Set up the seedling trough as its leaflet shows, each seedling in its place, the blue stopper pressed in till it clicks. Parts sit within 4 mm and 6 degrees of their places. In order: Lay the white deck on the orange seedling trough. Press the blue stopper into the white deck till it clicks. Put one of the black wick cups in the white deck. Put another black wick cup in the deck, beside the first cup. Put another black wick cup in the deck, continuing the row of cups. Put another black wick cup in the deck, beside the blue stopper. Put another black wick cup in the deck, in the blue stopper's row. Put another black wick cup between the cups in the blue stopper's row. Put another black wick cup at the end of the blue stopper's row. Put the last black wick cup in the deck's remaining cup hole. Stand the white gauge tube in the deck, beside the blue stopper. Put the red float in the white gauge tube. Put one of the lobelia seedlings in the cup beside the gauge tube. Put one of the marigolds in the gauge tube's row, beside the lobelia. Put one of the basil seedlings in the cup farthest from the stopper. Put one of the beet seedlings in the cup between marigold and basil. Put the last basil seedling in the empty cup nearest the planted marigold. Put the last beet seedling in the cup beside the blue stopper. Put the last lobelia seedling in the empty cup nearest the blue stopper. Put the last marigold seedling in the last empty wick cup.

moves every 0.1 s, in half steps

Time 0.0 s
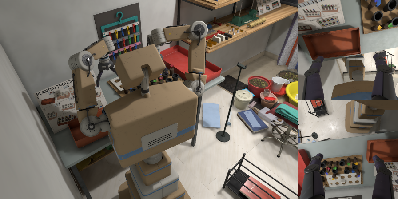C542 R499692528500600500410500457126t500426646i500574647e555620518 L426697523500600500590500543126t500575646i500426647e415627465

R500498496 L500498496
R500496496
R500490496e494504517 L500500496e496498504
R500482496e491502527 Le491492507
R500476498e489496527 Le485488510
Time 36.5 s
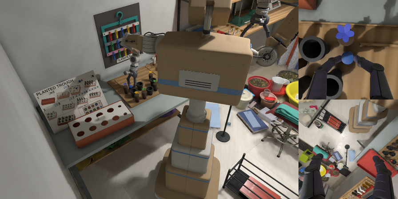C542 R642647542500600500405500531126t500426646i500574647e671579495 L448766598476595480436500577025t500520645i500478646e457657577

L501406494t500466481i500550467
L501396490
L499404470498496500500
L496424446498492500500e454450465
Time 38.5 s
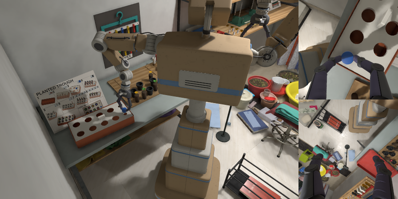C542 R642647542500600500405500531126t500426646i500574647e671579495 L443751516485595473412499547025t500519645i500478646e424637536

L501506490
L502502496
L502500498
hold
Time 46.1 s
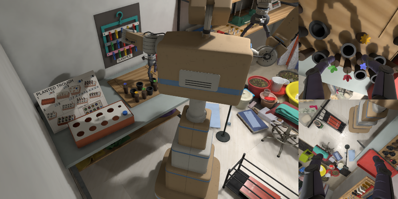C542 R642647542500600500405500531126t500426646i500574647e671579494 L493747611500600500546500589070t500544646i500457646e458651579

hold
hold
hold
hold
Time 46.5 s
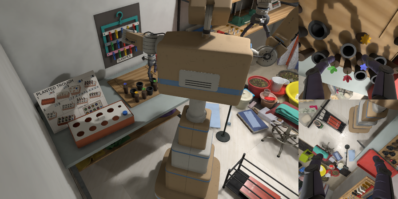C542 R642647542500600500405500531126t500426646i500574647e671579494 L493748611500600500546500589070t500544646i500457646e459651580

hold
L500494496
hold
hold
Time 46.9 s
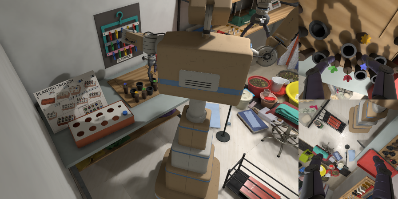C542 R642647542500600500405500531126t500426646i500574647e671579494 L493748611500600500546500589070t500544646i500457646e458651579

hold
L502518498
L502536498
L504530496
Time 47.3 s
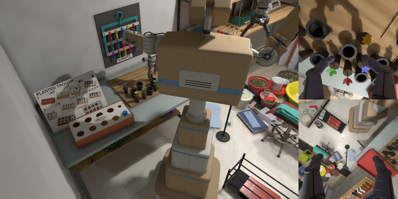C542 R642647542500600500405500531126t500426646i500574647e671579494 L493752611500600500546500589070t500544646i500457646e460653580

L502512498
L502520498
L502536496t500495500i500505500
L500536496
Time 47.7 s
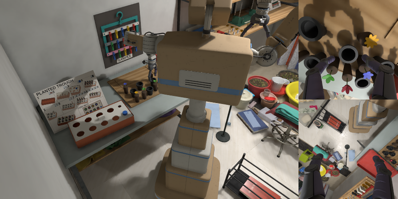C542 R642647542500600500405500531126t500426646i500574647e671579494 L493758611500600500546500589069t500543646i500457646e462657580

L500522498t500495500i500505500
L502508498t500495500i500505500
Lt500495500i500505500
Lt500495500i500505500
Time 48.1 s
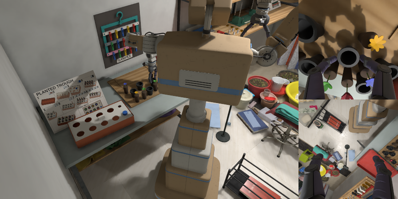C542 R642647542500600500405500531126t500426646i500574647e671579494 L493761611500600500546500589056t500536646i500464646e463658580

Lt500495500i500505500
Lt500499500i500503500
L500488498t500494499i500511498
L500474498t500489498i500518496
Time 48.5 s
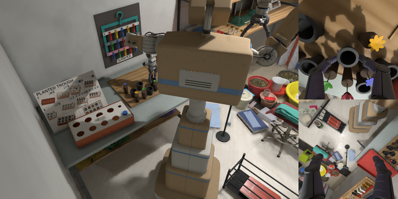C542 R642647542500600500405500531126t500426646i500574647e671579494 L493761611500600500546500589053t500535646i500465647e462658580

L500450496t500486497i500520495
L495428489t500485497i500520496
L477416470500498500500
L456420451500496500500
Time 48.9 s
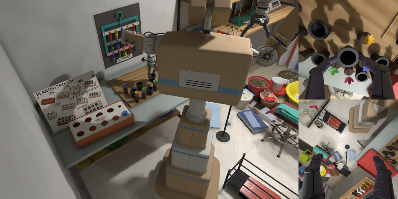C542 R642647542500600500405500531126t500426646i500574647e671579494 L491748609500600501546499589050t500533646i500466646e455651578

L440438432500494500500i500521495
L433458421498494500500
L426474416498494500500
L426484416498492500500
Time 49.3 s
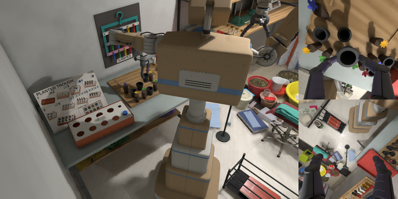C542 R642647541500600500405500531126t500426646i500574647e671579495 L477738594500600501542499591050t500533646i500466646e439645564

L426488412498492500500
L426488412498492500500
L428488416498494500500
L426488414498492500500
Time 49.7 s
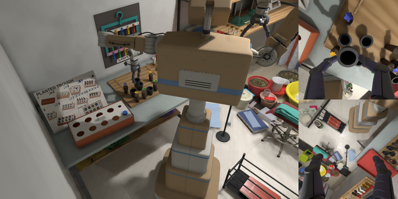C542 R642647542500600500405500531126t500426646i500574647e671579495 L461736576500600501537499593050t500533646i500466646e427638545

L426490414498492500500e468464399
L424490412500492500500e478464392
L428490416500494500500e488464397
L428488414500494500500e499464400
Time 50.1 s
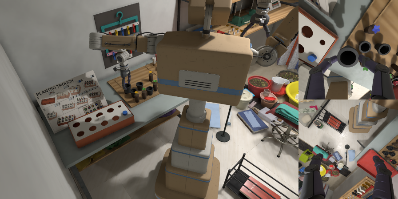C542 R642647542500600500405500531126t500426646i500574647e671579495 L445734558500600501531499595050t500533646i500466646e422630522

L428490416500492500500e507468403
L424490414500492500500e513466406
L426494416500494500500e517472422
L426500416500492502500e518480431
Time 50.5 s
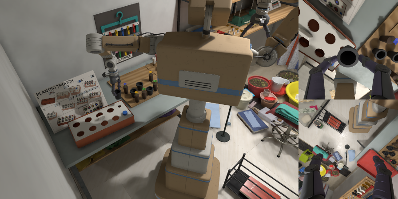C542 R642647542500600500405500531126t500426646i500574647e671579495 L429733540500600500527500596050t500533646i500466646e425623502

L435514425500492502500e514494450
L444526436500494500500e508508467
L465532458
L481534476
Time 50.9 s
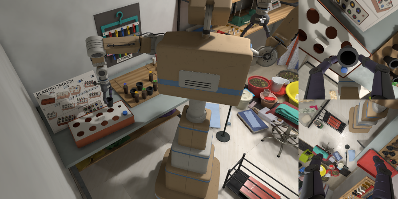C542 R642647541500600500405500531126t500426646i500574647e671579495 L418739527501600501522499597050t500533646i500466646e427624495

L495524491
L500512498
L502504498
hold
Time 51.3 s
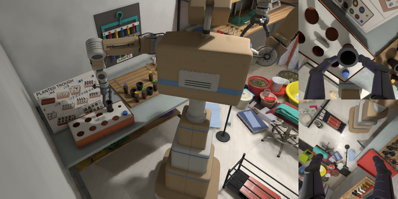C542 R642647542500600500405500531126t500426646i500574647e671579495 L416743526500600500523500597050t500533646i500466646e426627496

hold
hold
hold
hold
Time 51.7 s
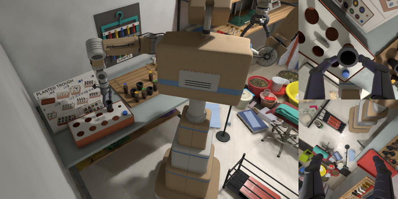C542 R642647542500600500405500531126t500426646i500574647e671579495 L417743526500600500522500597050t500533646i500466646e426627496

L504498500
hold
hold
hold
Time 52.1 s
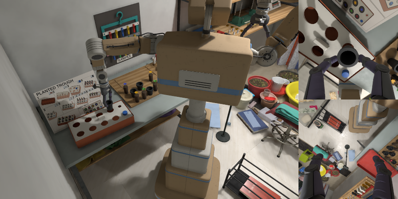C542 R642647542500600500405500531126t500426646i500574647e671579495 L417743526500600500522500597050t500533646i500466646e426627496

L502510498
L502526500
L500540500
L500546498
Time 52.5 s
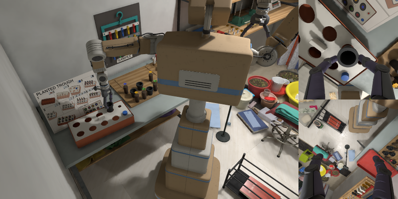C542 R642647541500600500405500531126t500426646i500574647e671579495 L417747526500600500523500597050t500533646i500466646e425631498

L502542498e495540509
L502536498
L502524498
L502512498t500489498i500516497
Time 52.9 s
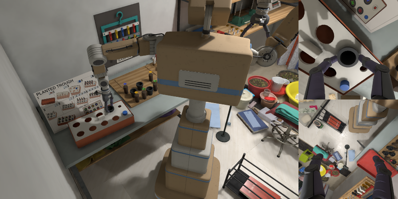C542 R642647542500600500405500531126t500426646i500574647e671579495 L417757526500600500523500597050t500533646i500466646e424638500

L502504498t500496499i500505499
L502502498t500501500i500499500
Lt500503500i500497500
Lt500505500i500495500
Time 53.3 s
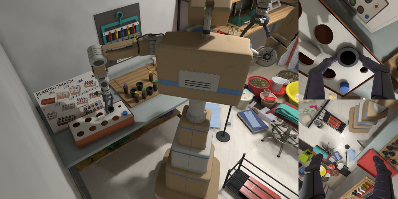C542 R642647542500600500405500531126t500426646i500574647e671579495 L417758526500600500523500597054t500535646i500464646e424639500

Lt500508500i500492500
Lt500506500i500492500
Li500493500
L502492498i500495500
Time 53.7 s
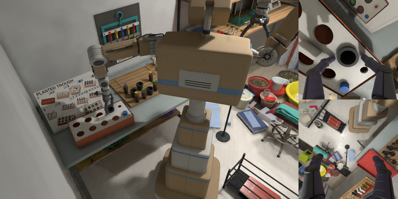C542 R642647542500600500405500531126t500426646i500574647e671579495 L417758526500600500522500597068t500542646i500457646e424639500

L502482498
L506470503i500501500
L516458518i500503500
L533458541500502500500t500502500i500502500
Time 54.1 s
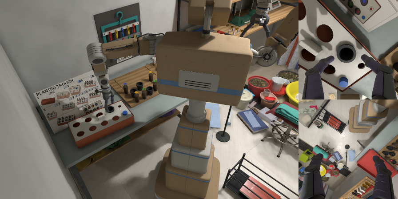C542 R642647541500600500405500531126t500426646i500574647e671579495 L418752528500600501522499597070t500542646i500456646e424634500

L549474563500504500500e492496537
L561488580500506500500e488516556
L564496585500506500500e490522570
L564496585500506500500e493520581
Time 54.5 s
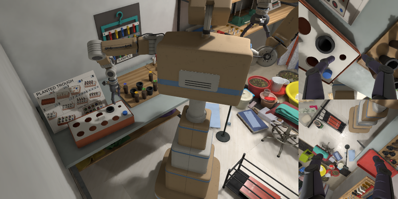C542 R642647542500600500405500531126t500426646i500574647e671579495 L428749541500600501525499597071t500544646i500457646e422636510

L564494583500506500500e498516591
L564494583500506500500e504508602
L566496581500506500500e512506609
L566498581500506500500
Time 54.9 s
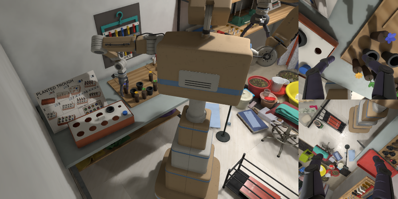C542 R642647542500600500405500531126t500426646i500574647e671579495 L443749562499600500530500595071t500544646i500457646e423638531

L559498574500506500500
L552498565500506500500
L538502548
L526504531
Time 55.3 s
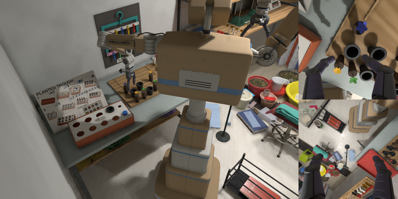C542 R642647542500600500405500531126t500426646i500574647e671579495 L454750576499600500534500594071t500544646i500457646e428641547

L514506513
L504506502502502500500
hold
hold
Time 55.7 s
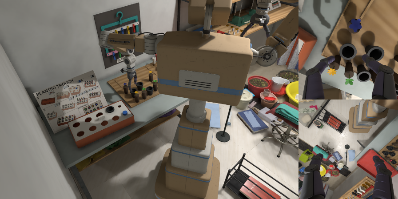C542 R642647542500600500405500531126t500426646i500574647e671579495 L455751578500600500534500594071t500544646i500457646e430641550

hold
L500512498
L500528498500500498500
L500534498
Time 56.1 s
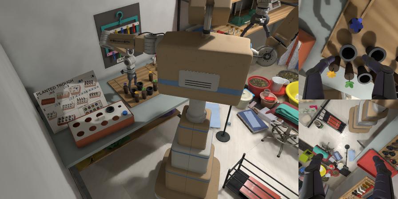C542 R642647542500600500405500531126t500426646i500574647e671579495 L455755578500600500534500594071t500544646i500457646e431642552

L500534498500500500500t500495500i500505500
L500526496
L502514496t500495500i500505500
L502506498t500495500i500505500
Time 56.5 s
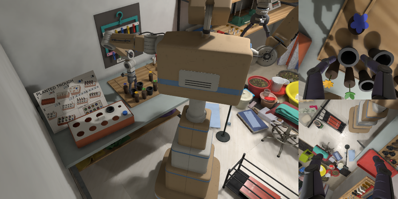C542 R642647542500600500405500531126t500426646i500574647e671579495 L455761578500600500534500594062t500539646i500461646e433645555

Lt500495500i500505500
Lt500495500i500505500
Lt500495500i500505500
L502494496t500498500i500503500
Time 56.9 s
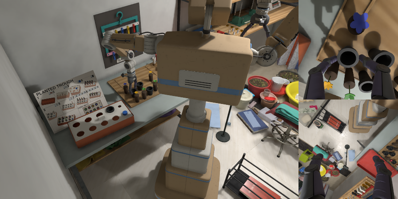C542 R642647542500600500405500531126t500426646i500574647e671579495 L455761578500600500534500594054t500535646i500465646e433645555

L502486496t500493499i500511499
L500474498t500489497i500518496
L500450496t500486497i500521495
L495430491t500485497i500521495
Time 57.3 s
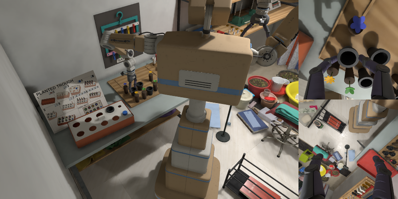C542 R642647542500600500405500531126t500426646i500574647e671579495 L455758578500600500534500594051t500534646i500466646e431643552

L477422470500502500500
L456426447
L440444428498504500500i500521495
L432468419498506500500
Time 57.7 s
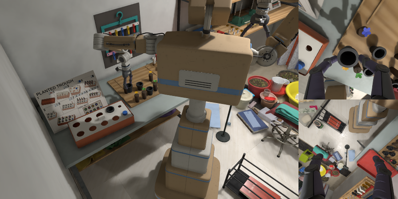C542 R642647541500600500405500531126t500426646i500574647e671579495 L446741569500600501536499593051t500533646i500466646e423637533

L426484414498506500500e486482397
L424492412500504500500
L426498412500504500500
L426498412500506502500
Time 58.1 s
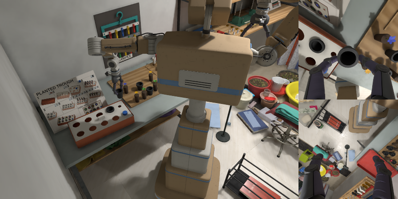C542 R642647542500600500405500531126t500426646i500574647e671579495 L432740553501600500539500592051t500533646i500466646e422632512

L426498414500506502500e512478426
L428496416500504500500e515484434
L428498414500504500500e514486448
L426498414500506502500e513488458
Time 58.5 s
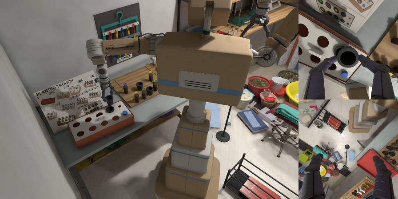C542 R642647542500600500405500531126t500426646i500574647e670580495 L415740533500600500543500590051t500533646i500466646e425628498

L430500417e511492469
L442502428500504500500e507500477
L453502443
L467504459500502502500
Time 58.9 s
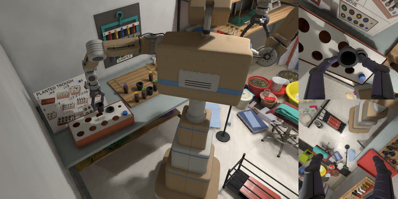C542 R642647541500600500405500531126t500426646i500574647e671579495 L401741518501600500546499589051t500533646i500466646e427628493

L483506478
L495506493
L502504500
hold
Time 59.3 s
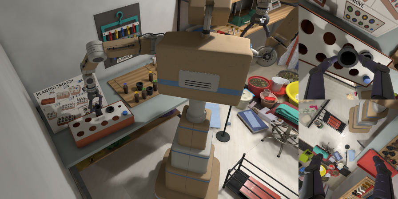C542 R642647541500600500405500531126t500426646i500574647e671579495 L399743515500600500546500589051t500533646i500466646e427629493

hold
hold
L502510500
L500526502
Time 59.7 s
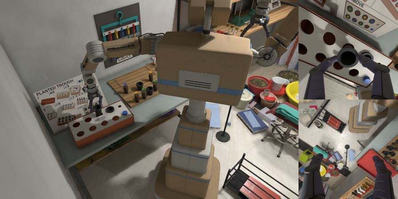C542 R642647541500600500405500531126t500426646i500574647e671579495 L399744515500600500546500589051t500533646i500466646e427630493

L500540502
L500548500
L502546498
L502538500
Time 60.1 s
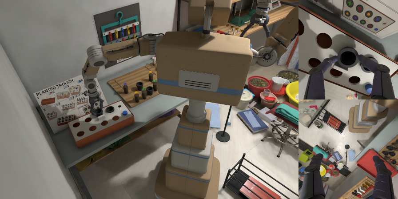C542 R642647542500600500405500531126t500426646i500574647e671579495 L399754516500600500546500589051t500533646i500466646e425638496

L502524498
L502512498t500489498i500516497
L502504498t500496499i500506499
Lt500501500i500499500
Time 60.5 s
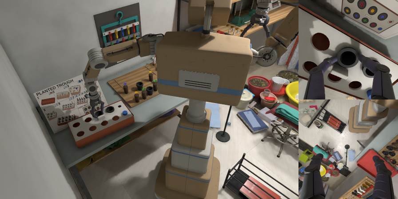C542 R642647541500600500405500531126t500426646i500574647e671579495 L399758516500600500546500589051t500534646i500466647e425641497

L502498498t500503500i500497500
L502498498t500505500i500495500
Lt500508500i500493500
Lt500506500i500492500
